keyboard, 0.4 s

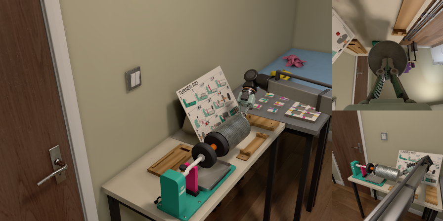R 303 771 1399, -38 62 -69, 88 0 -48, 0. Camera 915, -2 45 89, 100 5 0

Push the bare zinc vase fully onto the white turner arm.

> d3 f2 w4
